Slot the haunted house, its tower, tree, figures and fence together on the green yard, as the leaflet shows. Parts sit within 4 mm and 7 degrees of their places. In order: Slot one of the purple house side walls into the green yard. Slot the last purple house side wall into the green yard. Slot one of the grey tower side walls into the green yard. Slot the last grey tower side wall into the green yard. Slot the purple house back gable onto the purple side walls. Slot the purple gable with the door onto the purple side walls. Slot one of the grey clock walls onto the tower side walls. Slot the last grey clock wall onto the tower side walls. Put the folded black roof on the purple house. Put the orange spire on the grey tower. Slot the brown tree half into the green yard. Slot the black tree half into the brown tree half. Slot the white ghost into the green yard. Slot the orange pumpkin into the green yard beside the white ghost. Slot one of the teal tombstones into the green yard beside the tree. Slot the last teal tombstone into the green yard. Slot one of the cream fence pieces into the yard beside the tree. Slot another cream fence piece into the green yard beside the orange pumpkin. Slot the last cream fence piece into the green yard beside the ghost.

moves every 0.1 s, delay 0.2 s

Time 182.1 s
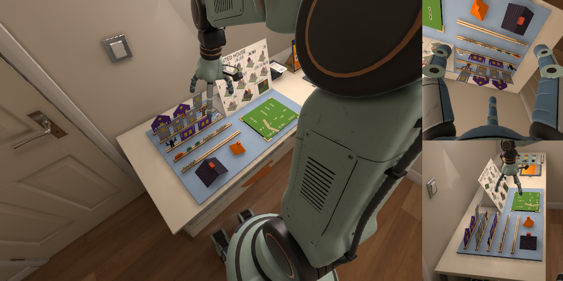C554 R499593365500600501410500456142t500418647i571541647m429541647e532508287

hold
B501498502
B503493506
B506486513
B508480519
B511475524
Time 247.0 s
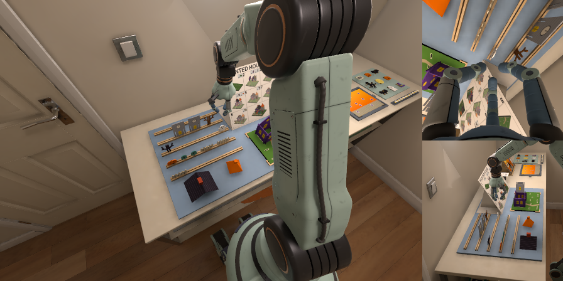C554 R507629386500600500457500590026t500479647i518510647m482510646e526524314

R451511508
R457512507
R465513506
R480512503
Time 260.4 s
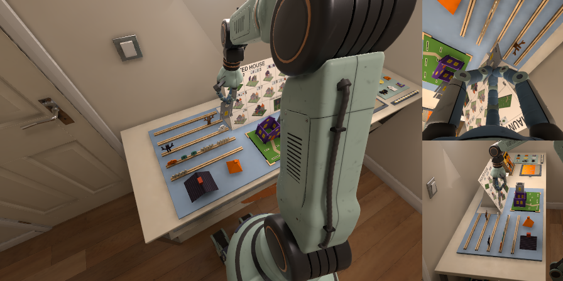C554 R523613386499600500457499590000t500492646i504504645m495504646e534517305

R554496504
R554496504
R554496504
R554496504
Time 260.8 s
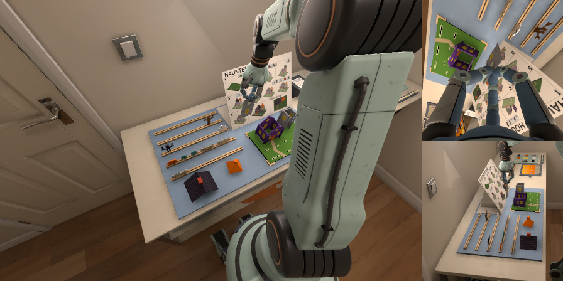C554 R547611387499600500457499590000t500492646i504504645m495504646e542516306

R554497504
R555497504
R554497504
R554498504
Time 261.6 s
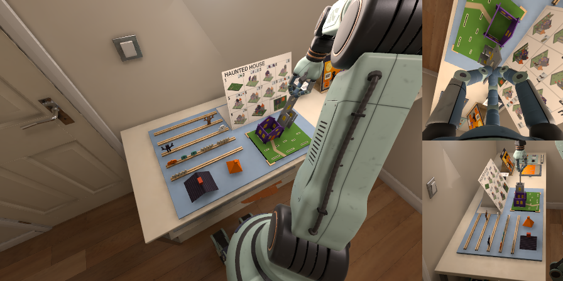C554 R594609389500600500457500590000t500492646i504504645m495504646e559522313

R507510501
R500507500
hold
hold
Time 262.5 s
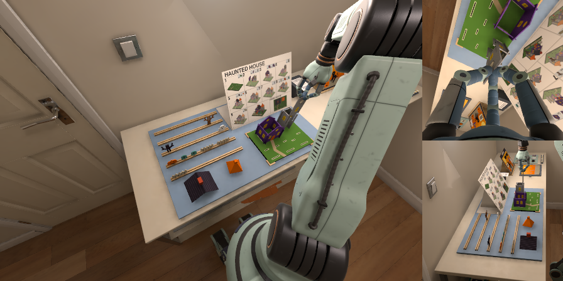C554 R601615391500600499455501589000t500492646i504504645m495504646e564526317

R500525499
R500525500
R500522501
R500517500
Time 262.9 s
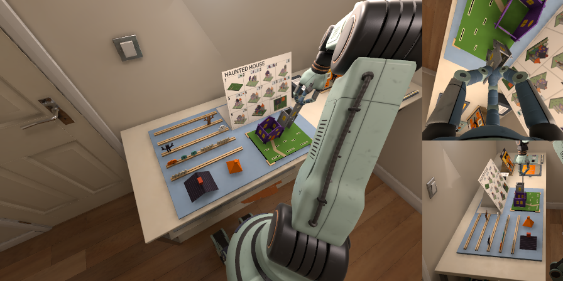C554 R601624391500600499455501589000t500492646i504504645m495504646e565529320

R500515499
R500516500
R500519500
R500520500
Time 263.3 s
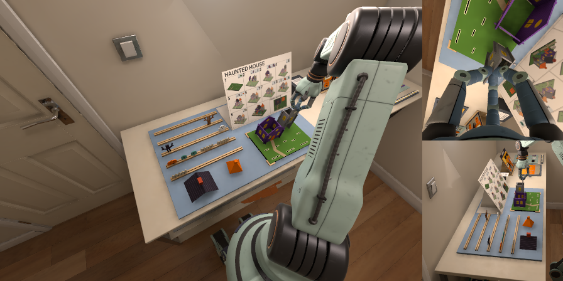C554 R601632391500600499455501589000t500492646i504504645m495504646e566531322

R500519500
R500514500
R500509500
hold
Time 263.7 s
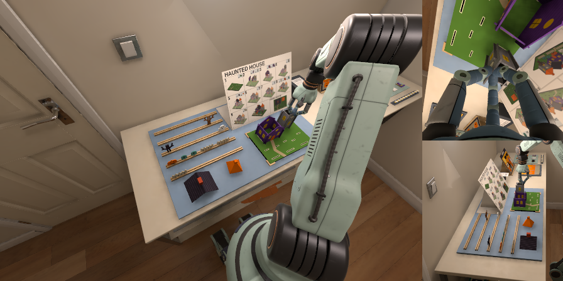C554 R601640391500600499455501589000t500492646i504504645m495504646e567534324

R500501500
hold
hold
R500499500t500515491i482489487m518489487
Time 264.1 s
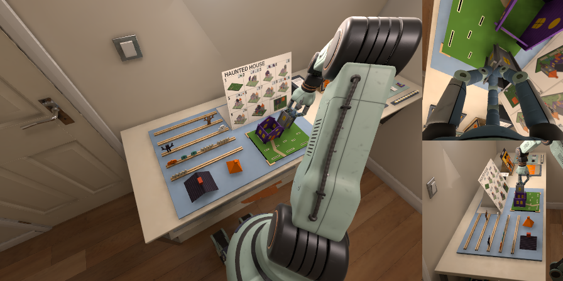C554 R601642391500600499455501589000t500492646i504504645m495504646e567535325

R500498500t500501500i499500500m501500500
R500498500t500498500i502501500m498501500
R500497500t500496500i503502500m497502500
R500496500t500490499i509504499m492504499
R500494500t500483499i514506500m487506500
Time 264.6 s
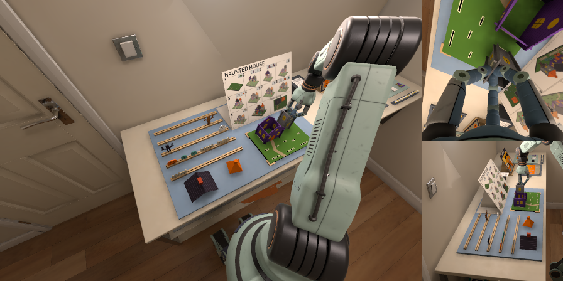C554 R601641391500600499455501589005t500488647i507506646m492506646e567534324

R498487499500499500500t500489500
R493478495500498500500i508504501m492504501
R480475486500495500500
R467478477500491500500t500501500
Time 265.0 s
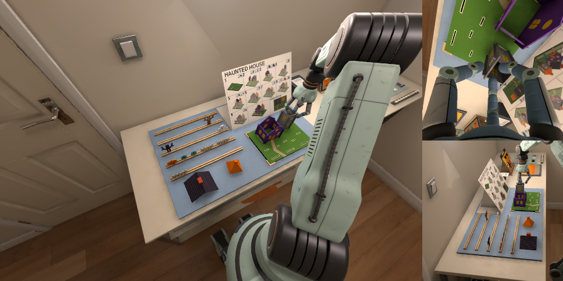C554 R600635390500600499454501589032t500474646i520512646m480512646e565531322

R459485471500489500500i501500500
R457493469500489500500
R456498469500488501500
R455501469499488501500
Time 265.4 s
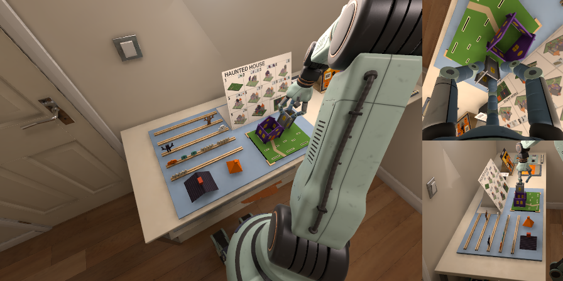C554 R583629379501600500441500581034t500475646i521512646m479513647e555520310

R456504469499489501500
R456505469500489500500
R456506469500488500500
R457507469499488501500
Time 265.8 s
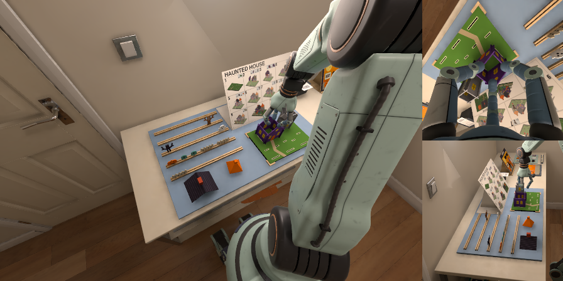C554 R563630366501600501428500569034t500475646i521512646m479513647e546512299

R457508469499488501500
R456509469500489501500
R456509469500489501500
R456509469500488501500
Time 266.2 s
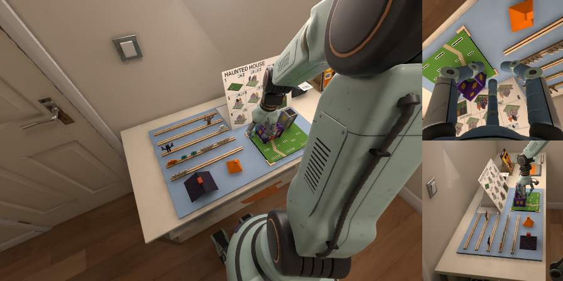C554 R544633353501600501417500555034t500475646i521512646m479513647e540509291

R457509470499488501500
R457510470499489501500
R457510470500489501500
R457510470500488501500
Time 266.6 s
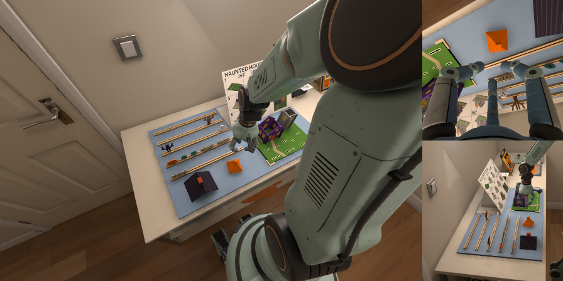C554 R525638339500600501408500540034t500475646i521512646m479513647e536507285

R457510470500488501500
R456511470500489500500
R456511471499489500500
R457512471499489501500
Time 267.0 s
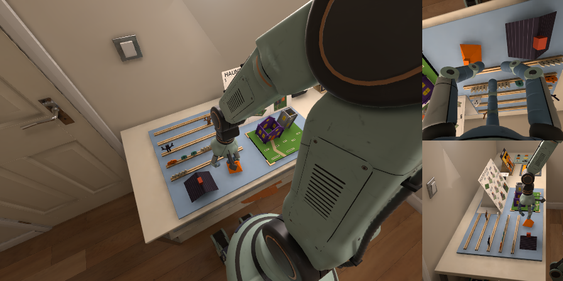C554 R505642326500600501403500523034t500475646i521512646m479513647e531507283

R462512474500490501500
R468512479500492501500
R481512488499495501500
R494511497
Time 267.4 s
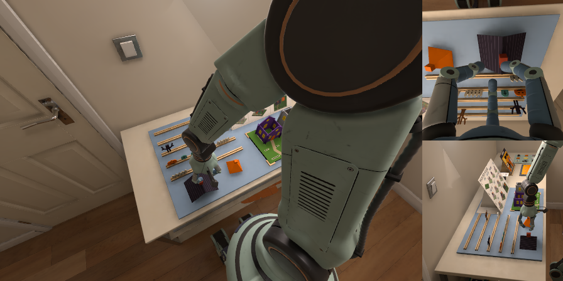C554 R489647315500600501400500509034t500475646i521512646m479513647e523510285

R499507501
hold
hold
hold
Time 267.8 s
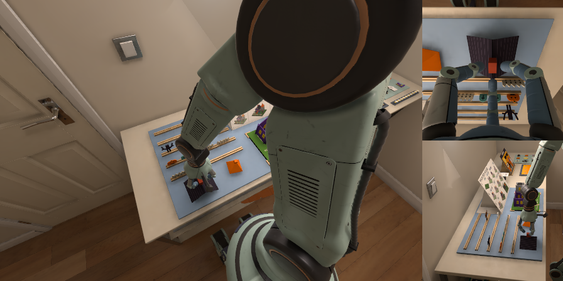C554 R487650314500600500400500507034t500475646i521512646m479513647e520511287

R500507500t500505500i496498500m504497500
R500513499
R500514500t500505500i496498500m505497500
R500510500t500505500i496498500m505497500
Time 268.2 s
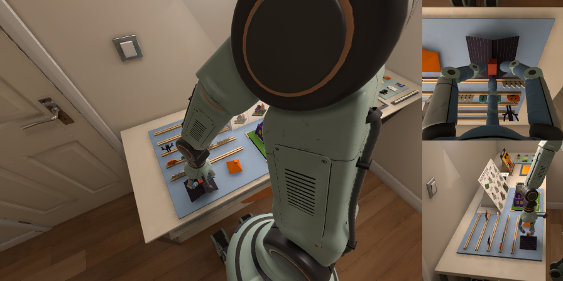C554 R487653314500600500400500507028t500479646i519511646m481511647e518512289

R500505500t500505500i496498500m505498500
Rt500505500i496497500m505497500
Rt500503500i496497500m505497500
Rt500502499i497498498m504498498
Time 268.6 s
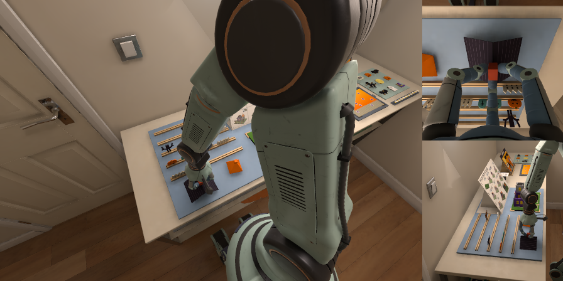C554 R487656314500600500400500507018t500484647i515509647m486508647e516514291

Rt500504497i494497496m506497496
hold
Ri495497498m503498498
R500499500i496496498
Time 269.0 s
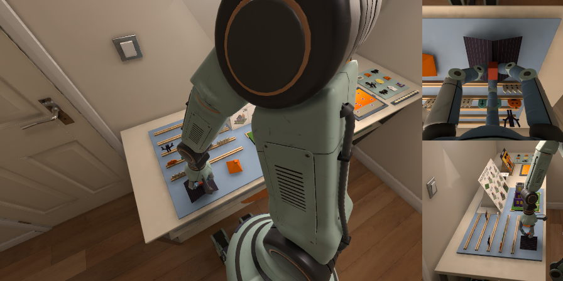C554 R487656314499600500400499507015t500484646i514509646m488507646e516514291

R500493500
R502485502
R511476508
R520469515
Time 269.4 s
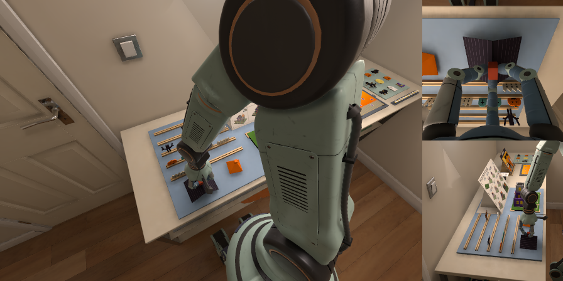C554 R487653314499600500400499507015t500484646i514509646m488507646e519512289

R529469522
R534472526
R537476529i497495498
R538478530500500500500
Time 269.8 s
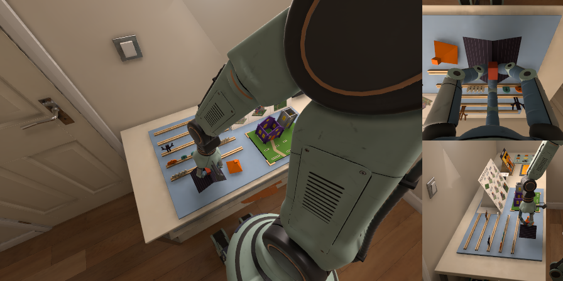C554 R499640323499600500400499507015t500484646i514509646m488507646e531507281

R539480531
R540482531
R540483532
R539484532
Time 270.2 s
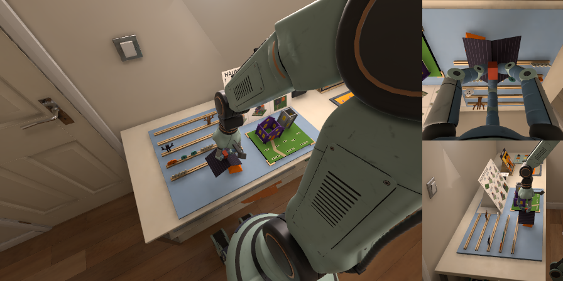C554 R516630336498600500400498507015t500484646i515508646m488507646e536505278

R540484532
R541485532
R541487533
R541488533m501499499
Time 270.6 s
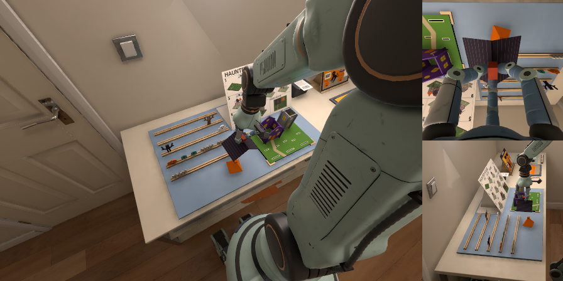C554 R534623349499600500400499507015t500484646i515508646m488507646e538506281

R541490533
R542492533
R542496534
R541501533
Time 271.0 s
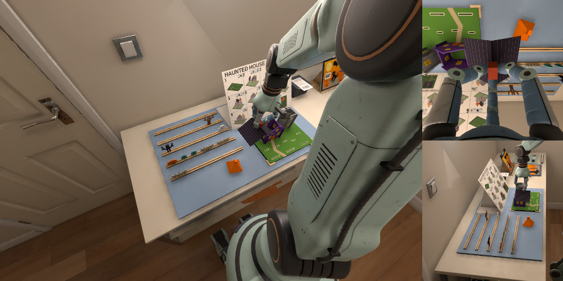C554 R553619364499600500400499507015t500484646i515508646m488507646e542509291

R540510532
R536519528
R525528520
R513531511
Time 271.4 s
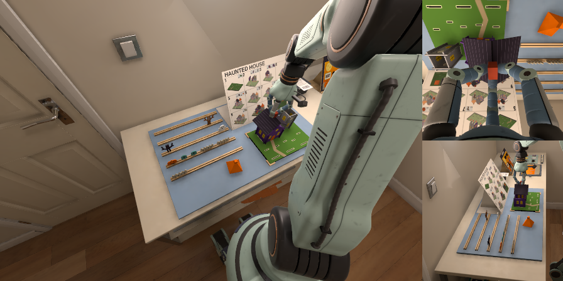C554 R570622377499600500400499507015t500484646i515508646m488507646e549515304

R505525504
R501516501
R500508500m500499500
Rt500504499i497497498
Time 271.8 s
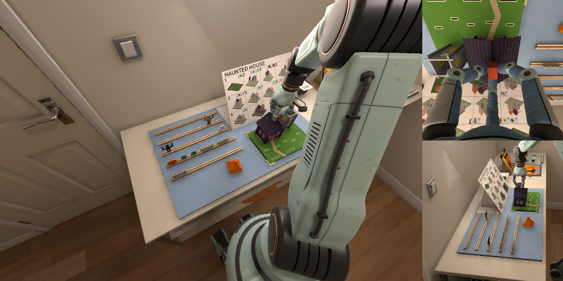C554 R574633380500600500400500507015t500484646i515508646m488507646e552520311

hold
hold
R500503504499502499500
R501506507497503499500
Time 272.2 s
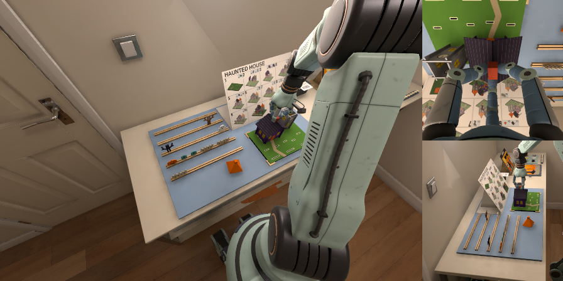C554 R574634380500600500400500507016t500484646i514509646m487507646e552520312

R501508506
R501507503
R500505500
R500503499
